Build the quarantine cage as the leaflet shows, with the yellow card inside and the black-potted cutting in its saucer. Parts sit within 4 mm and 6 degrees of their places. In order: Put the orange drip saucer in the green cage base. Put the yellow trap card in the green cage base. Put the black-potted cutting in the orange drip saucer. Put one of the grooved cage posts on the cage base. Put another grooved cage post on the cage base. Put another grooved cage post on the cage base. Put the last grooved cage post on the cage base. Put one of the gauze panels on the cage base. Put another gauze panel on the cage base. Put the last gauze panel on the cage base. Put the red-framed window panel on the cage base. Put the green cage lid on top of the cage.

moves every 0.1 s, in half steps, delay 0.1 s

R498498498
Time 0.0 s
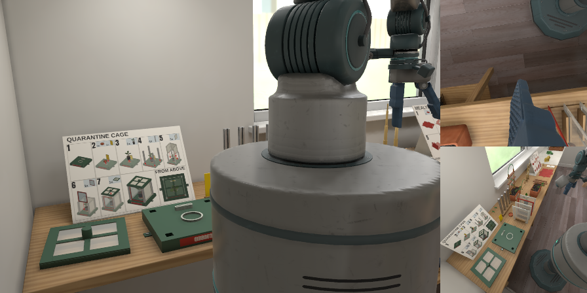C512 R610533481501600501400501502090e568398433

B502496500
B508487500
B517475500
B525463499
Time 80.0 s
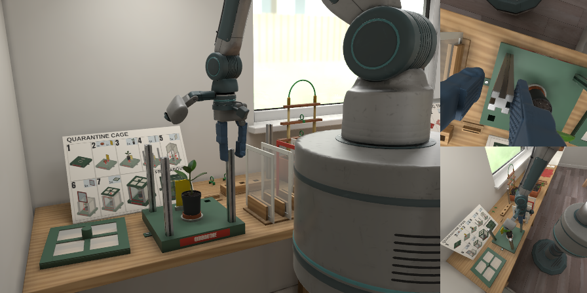C512 R498557501499600501408500460033e528408468

R502424498500498500500
R506406503
R515414528500498500500
R527440558498500500500
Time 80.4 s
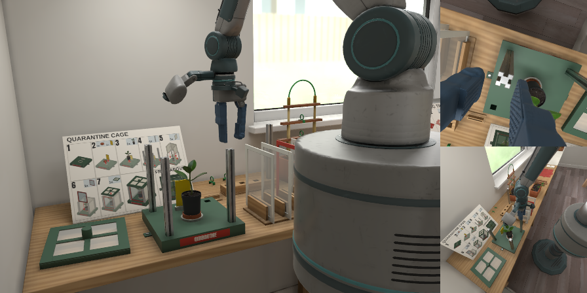C512 R498541502499600501409500459033e535401461

R538474587496504498500
R546496600495506495500
R548506604495506495500
R550508605495506495500
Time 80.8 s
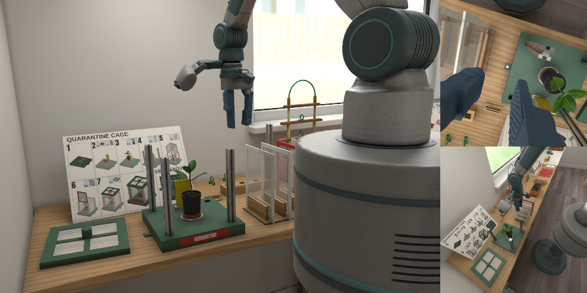C512 R506537520501600498408500461033e540401466

R550508605496506498500
R550508607498504498500
R550506607498502500500
R550508607
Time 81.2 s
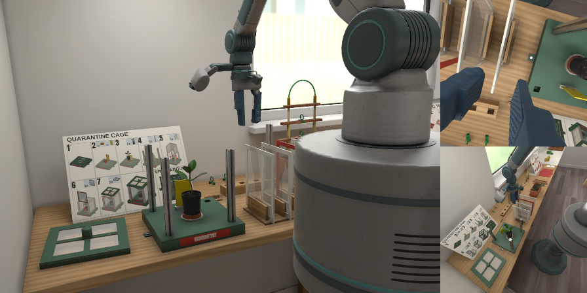C512 R515539542502600494407500464033e543409480

R550508607
R548508604
R548506606
R548508606504498500500
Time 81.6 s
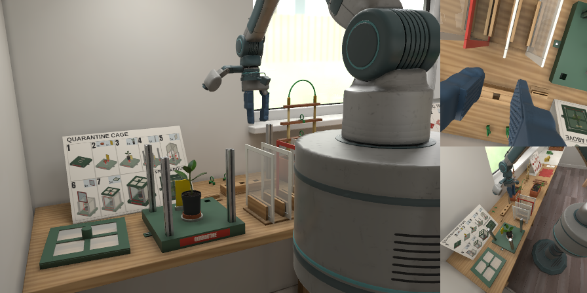C512 R524541564502600493407499464033e547420493

R547508608506496503500
R548508606506496503500
R548506604508496503500
R544508600510496501500
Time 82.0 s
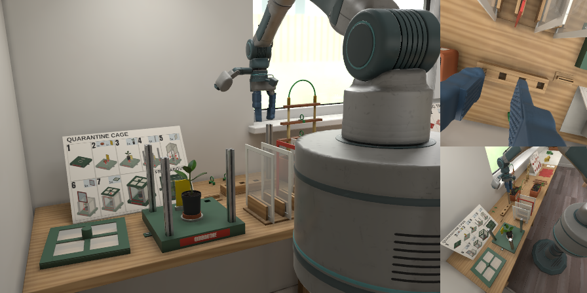C512 R534543586501600495407499462033e552433504

R536506583510496501500
R527504560508496501500
R514500532506498501500
hold
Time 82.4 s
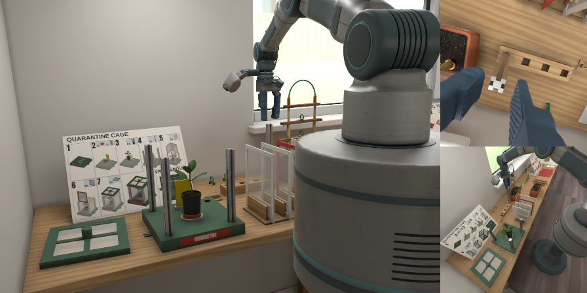C512 R540544602500600500408500460033e556447512

hold
hold
hold
hold
R502518498
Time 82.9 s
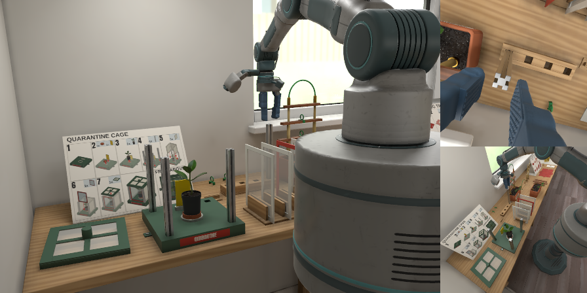C512 R540544603500600501408500460033e556449513

R504538497
R504552497
R504548498
R506532499
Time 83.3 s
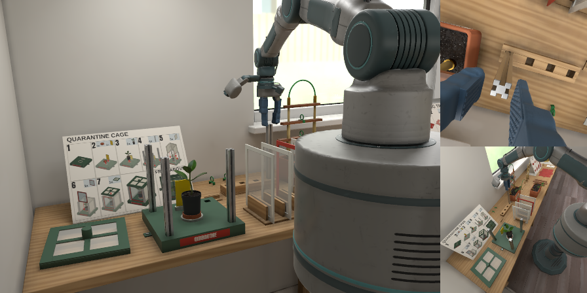C512 R541551603500600501408500460033e556452514

R510518499
R508504499
hold
hold
